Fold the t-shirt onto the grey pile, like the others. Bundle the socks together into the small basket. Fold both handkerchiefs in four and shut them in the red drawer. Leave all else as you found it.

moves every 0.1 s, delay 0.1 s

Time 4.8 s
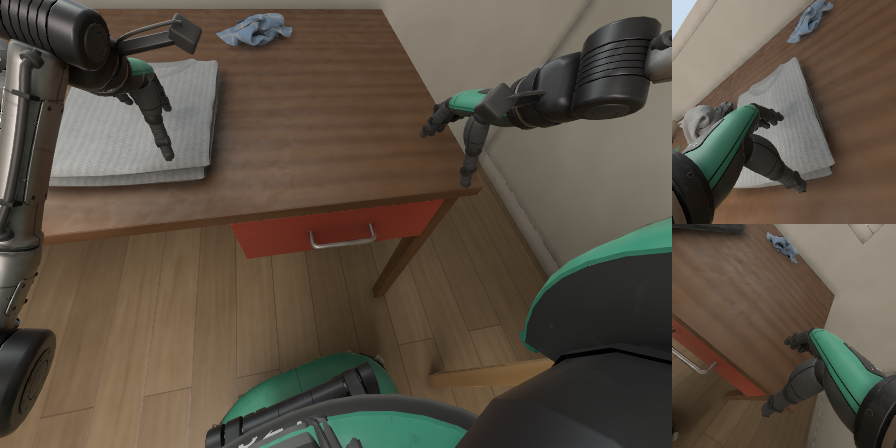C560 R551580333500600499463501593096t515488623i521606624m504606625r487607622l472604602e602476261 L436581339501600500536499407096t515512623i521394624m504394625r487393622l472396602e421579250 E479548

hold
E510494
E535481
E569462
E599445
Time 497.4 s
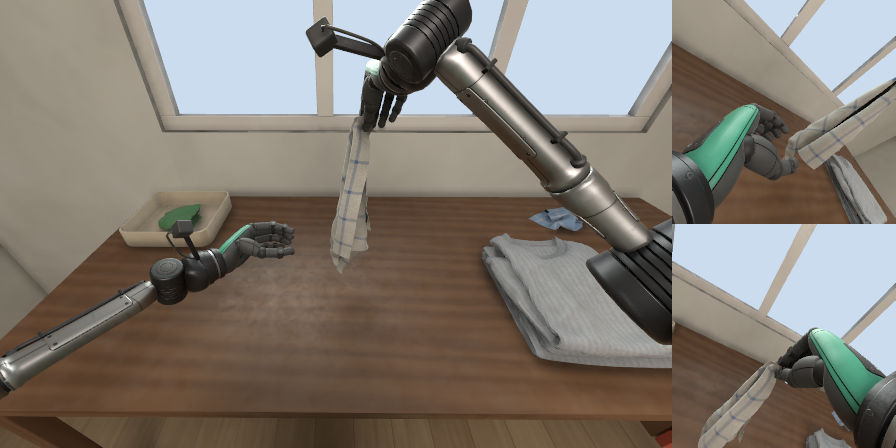C537 R512536373488590542506458591000t515540625i521551626m503547625r487547622l472549609e580549294 L475594360597518514514500401043t515482624i521424626m504423625r487423621l472421609e390576256 E500532

R499499499500511499500 L504500495500491500500
R499500500500511500500 L505500495500491499500
R500500500500511500500 L505501494500491499500
R499499500500511500500 L505501494500491500500
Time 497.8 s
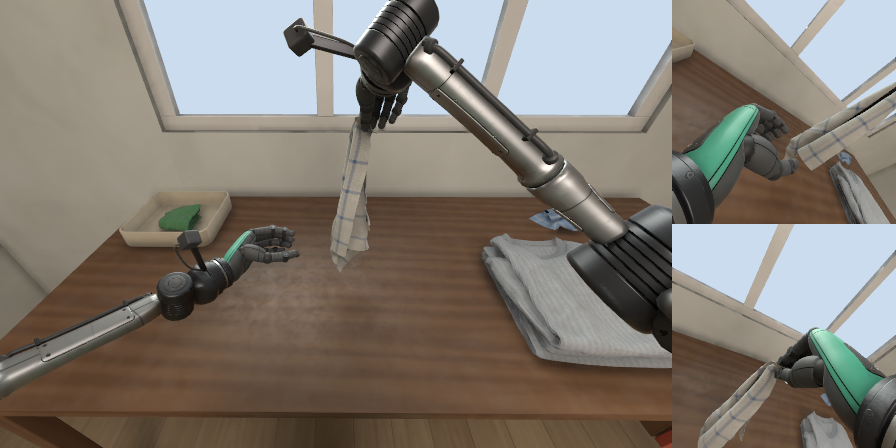C537 R512536373496590544521458588000t515540626i521551626m503547625r487547622l472549609e575548296 L477595358595517527528500404043t515482624i521424626m504424625r487423621l472421609e388572256 E500532

R499499500500512500500 L504501494500491500500
R499500499500512499500 L504501494500491500500
R499500499500511499500 L505502494500491500500
R499499500500511500500 L505501494501491500500
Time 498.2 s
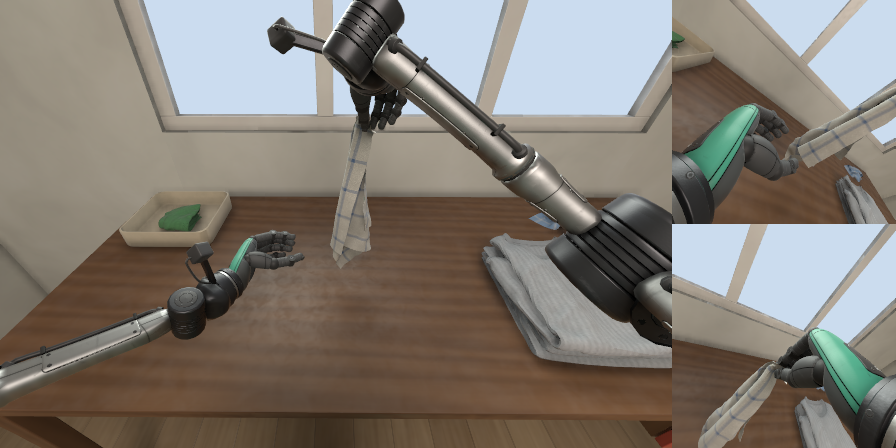C537 R512536373504590544536458583000t515540626i521551626m503546625r487547622l472549609e569545298 L479595356590517540541500409043t515482624i521424626m504424625r487423621l472421609e387570256 E500532

R499500500500511500500 L505501494500492500500
R499500500500511500500 L505502494500492500500
R499499500500511500500 L505501495500491500500
R499499500500511500500 L506501495500491500500
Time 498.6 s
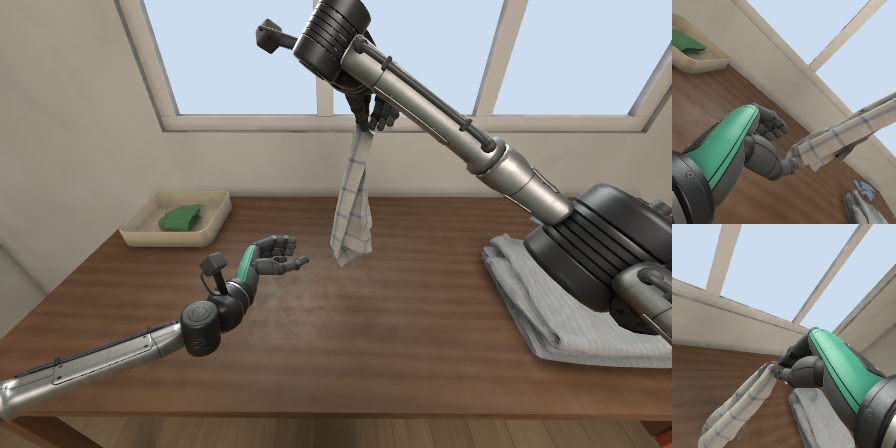C537 R512536373511590543549458576000t515540626i521551626m503546625r487547622l472549609e563543299 L480596354584517552552500415043t515482624i521424626m504424625r487423621l472421609e389573257 E500532

R499500500500512499500e485489501 L505501495500491500500
R499500500500512499500 L505501494500491500500
R498499500500511500500e487486500 L505501494501491500500
R498500500500510500500e497466499 L505502494501491500500
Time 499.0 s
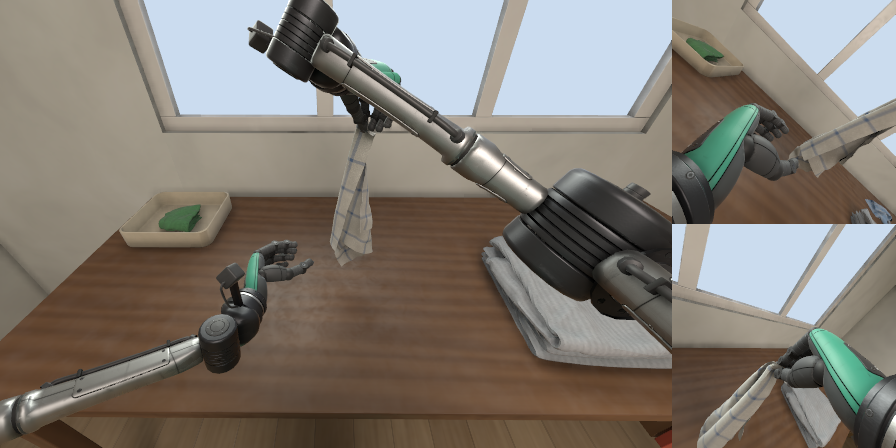C537 R512536373519590540561458567000t516540626i521551626m503546625r487547622l472549609e556539299 L482597352576518563563500423043t515482624i521424626m504424625r487423621l472421609e392577258 E500532

R499499500500511500500e497458497 L506501495500491500500
R502498500500512500500e492463495 L506501495500491500500
R500499499500511500500e487472495 L505501495500491500500
R500500500500509500500e488481496 L504502495500493500500
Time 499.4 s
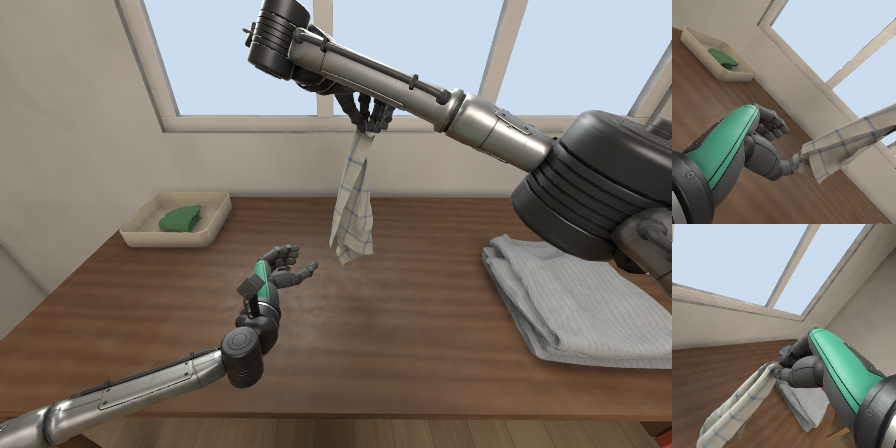C537 R512536373525590537571457556000t516540626i521551626m503546625r487547622l472549609e553525298 L484597350567517572573501432043t515482624i521424626m504424625r487423621l472421609e397582259 E500532

R499499500500506500500e489488496 L503500497500495499500
L502499498500497499500
R500500500
R500498500500500501500 L500499500
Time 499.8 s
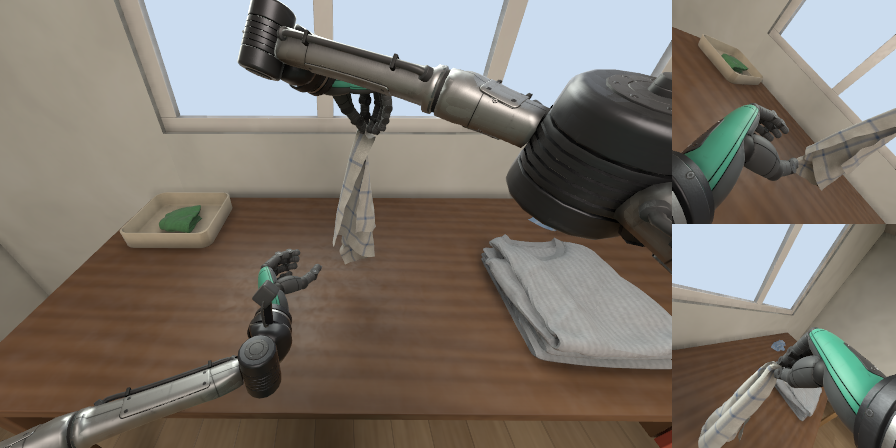C537 R512537373529589534576457548000t516540626i521551626m503546625r487547622l472549609e549520297 L485598349561517578579500438043t515482624i521424626m504424625r487423621l472421609e401585260 E500532

hold
hold
hold
hold
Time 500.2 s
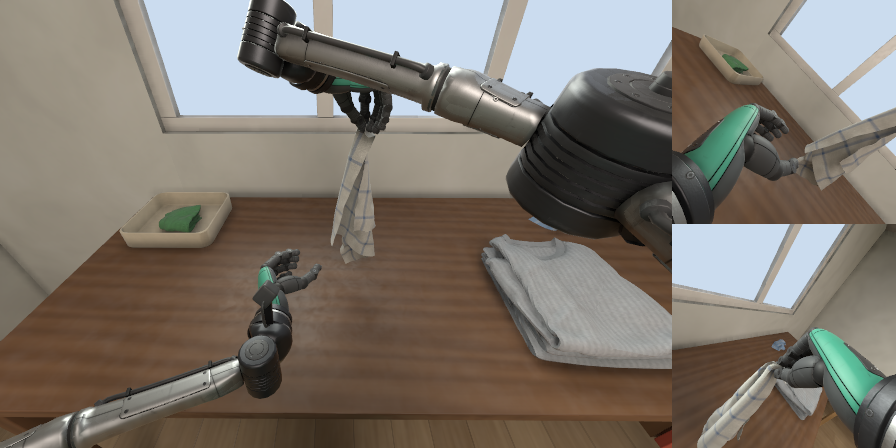C537 R512536373528590534577458548000t516540626i521551626m503546625r487547622l472549609e549520297 L485598349561517578579500438043t515482624i521424626m504424625r487423621l472421609e401585260 E500532

hold
hold
hold
hold
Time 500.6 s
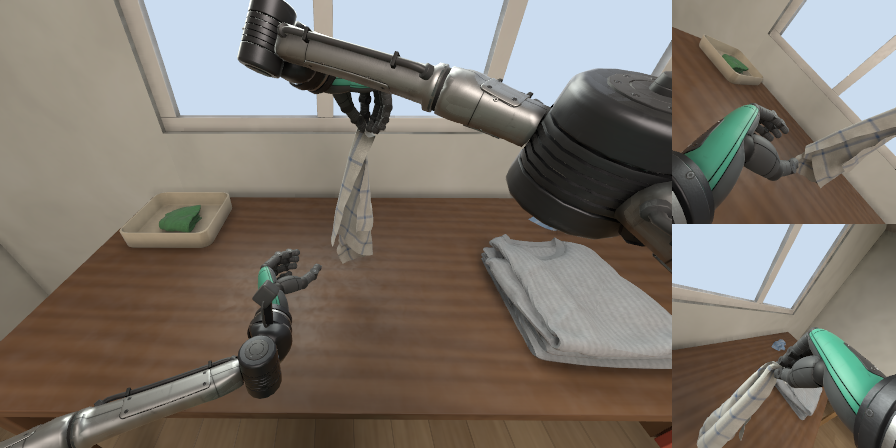C537 R512536373528590534577458548000t516540626i521551626m503546625r487547622l472549609e549520297 L485598349561517578579500438043t515482624i521424626m504424625r487423621l472421609e401585260 E500532

hold
hold
hold
hold
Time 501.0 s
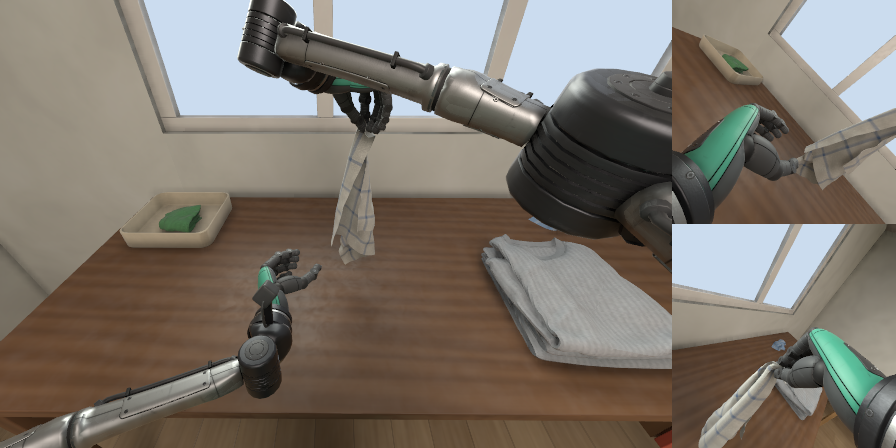C537 R512536373528590534577458548000t516540626i521551626m503546625r487547622l472549609e549520297 L485598349561517578579500438043t515482624i521424626m504424625r487423621l472421609e401585260 E500532

hold
hold
hold
hold
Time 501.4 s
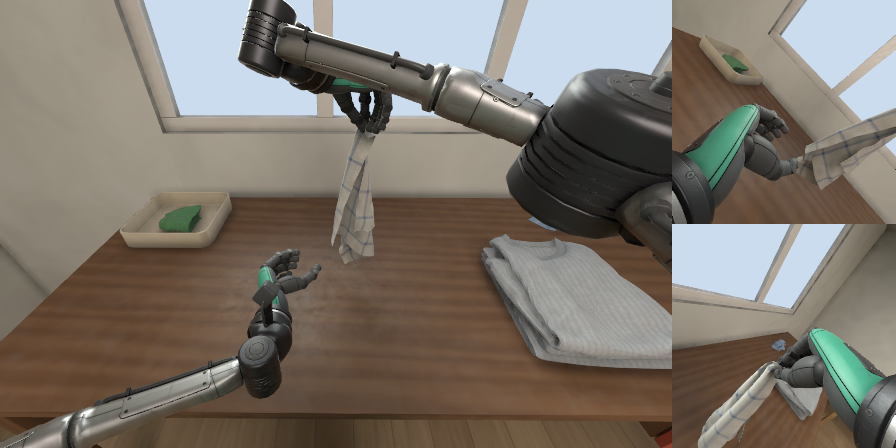C537 R512536373528590534577458548000t516540626i521551626m503546625r487547622l472549609e549520297 L485598349561517578579500438043t515482624i521424626m504424625r487423621l472421609e401585260 E500532

hold
hold
hold
hold
hold
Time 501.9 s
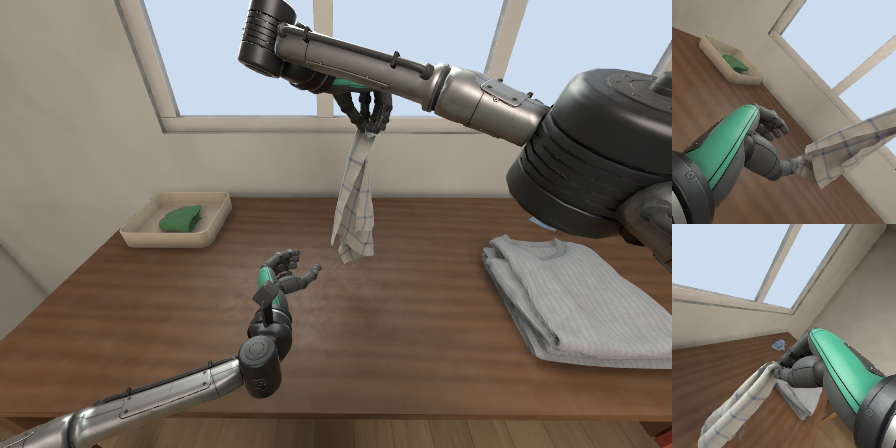C537 R512536373528590534577458548000t516540626i521551626m503546625r487547622l472549609e549520297 L485598349561517578579500438043t515482624i521424626m504424625r487423621l472421609e401585260 E500532

hold
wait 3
L505500502
L510501504
L514501507
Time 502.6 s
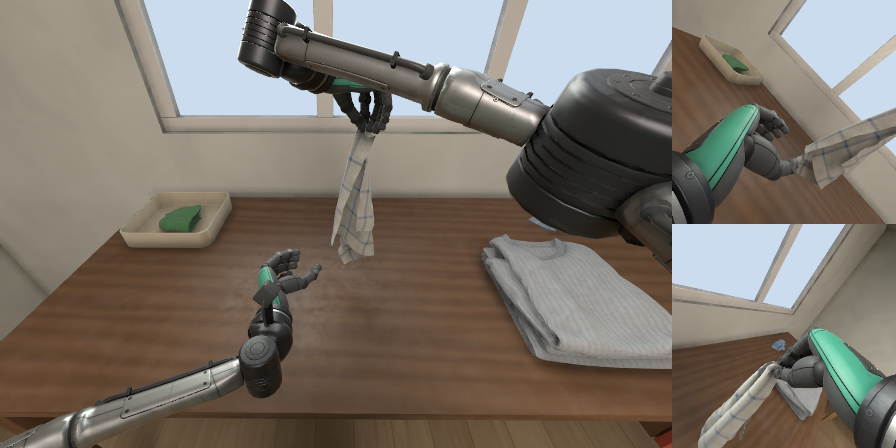C537 R512536373528590534577457548000t516540626i521551626m503546625r487547622l472549609e549520297 L485598349561517578579500438043t515482624i521424626m504424625r487423621l472421609e402586260 E500532

L517501510
L517501511
L515501512
L512501513
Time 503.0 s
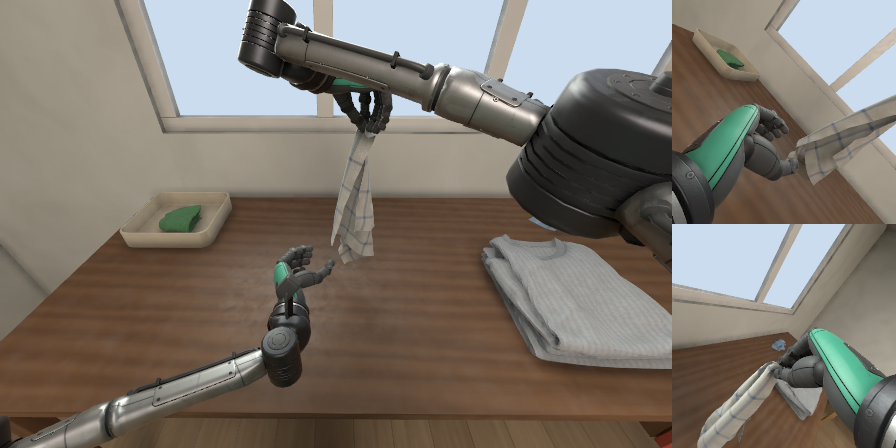C537 R512536373528590534577457548000t516540626i521551626m503546625r487547622l472549609e549520297 L492599353561517578579500438043t515482624i521424626m504424625r487423621l472421609e408588264 E500532

L510500513
L506500514
L503501515
L502500516
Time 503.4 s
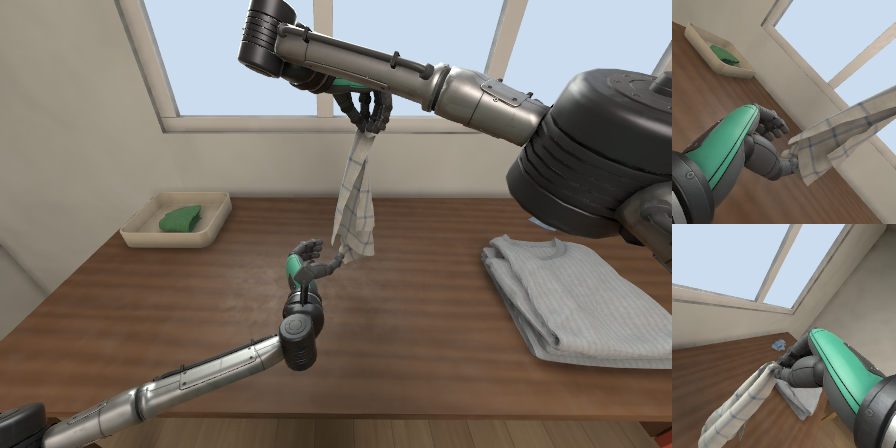C537 R512536373528590534577457548000t516540626i521551626m503546625r487547622l472549609e549520297 L496599359561517578579500438043t515482624i521424626m504424625r487423621l472421609e414589267 E500532

L502500517
L501500518
L501499518
L500499516
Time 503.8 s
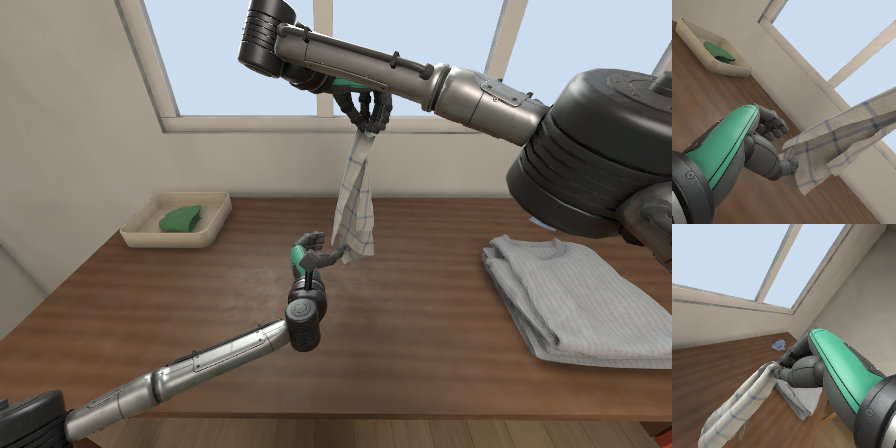C537 R512536373528590534577457548000t516540626i521551626m503546625r487547622l472549609e549520297 L497600367561517578579500438043t515482624i521424626m504424625r487423621l472421609e417589270 E500532

L500500511
L500500505
hold
L500499500
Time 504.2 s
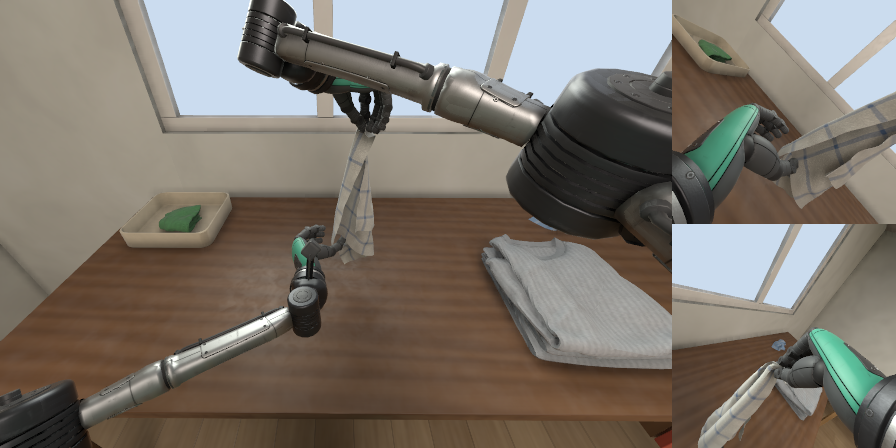C537 R512536373528590534577458548000t516540626i521551626m503546625r487547622l472549609e549520297 L497600372561517578579500438043t515482624i521424626m504424625r487423621l472421609e419588272 E500532

hold
Lt500497500i500503500m500502500r500503500l500503500
Lt500495500i500505500m500505500r500505500l500505500
Li500505500l500505500
Lt500496500i500506500m500504500r500505500l500505500
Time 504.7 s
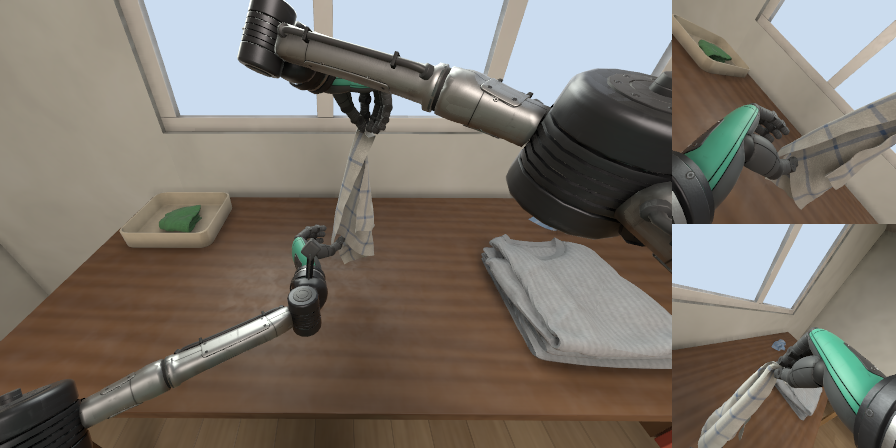C537 R512536373528590534577458548000t516540626i521551626m503546625r487547622l472549609e549520297 L497600372561517578579500438037t515479624i521428626m504427625r487426621l472425609e419588272 E500532

Lt500496500i500506500m500504500r500505500l500505500
Lt500496500i500506500m500504500r500505500l500505500
Lt500496500i500506500m500504500r500505500l500505500
Lt500496500i500506500m500504500r500505500l500505500
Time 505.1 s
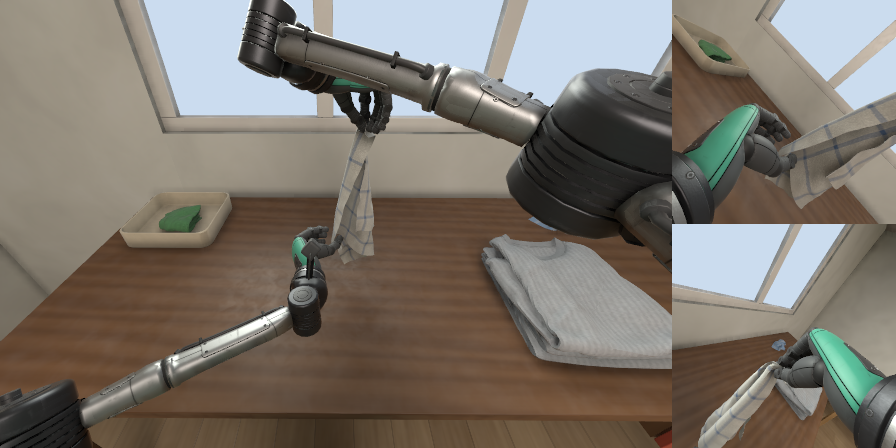C537 R512536373528590534577458548000t516540626i521551626m503546625r487547622l472549609e549520297 L497600372561517578579500438026t515475624i521435626m504432625r487432621l472431609e419588272 E500532

Lt500495500i500506500m500504500r500505500l500505500
Lt500495500i500506500m500504500r500505500l500505500
Lt500495500i500506500m500504500r500505500l500505500
Lt500495500i500506500m500504500r500505500l500506500
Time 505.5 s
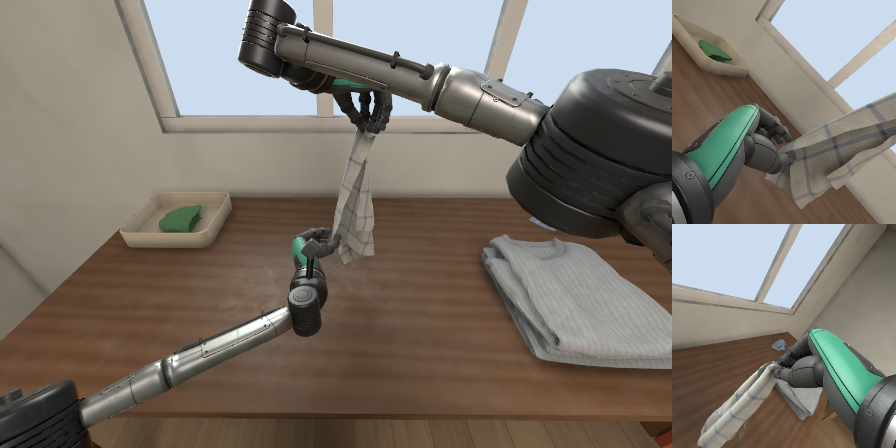C537 R512536373528590534577458548000t516540626i521551626m503546625r487547622l472549609e549520297 L497600372561517578579500438015t515469625i521442626m504437625r487439621l472438609e419588272 E500532

Lt500495500i500507500m500504501r500505500l500506500
Lt500495500m500505500r500505500l501506500
Lt500495500i500504499m500505500r500505500l501506500
Lt500495500i500505499m500506500r500505500l500506500
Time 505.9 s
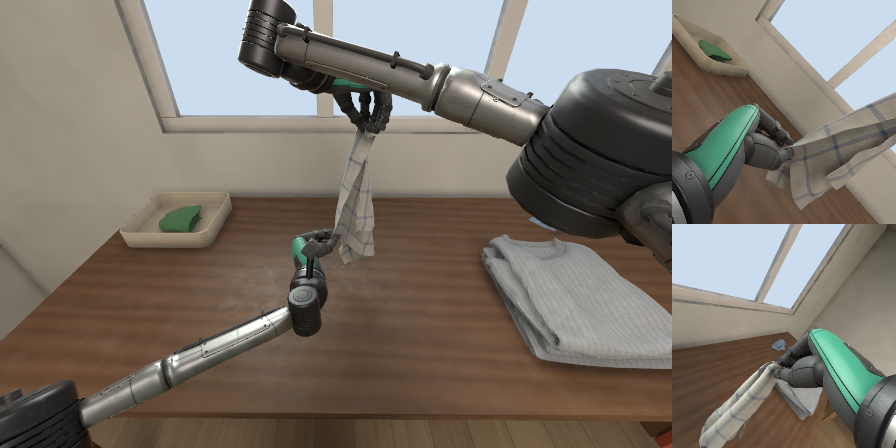C537 R512536373528590534577458548000t516540626i521551626m503546625r487547622l472549609e549520297 L497600372561517578579500438003t515463625i521449626m504442625r487445622l472445609e419588272 E500532

Lt500494500m500505500r500505500l500505500
Lt500493500m500506500r500505500
Lt500496499i500502499m500506499r500505500
Lm500506499r500503500
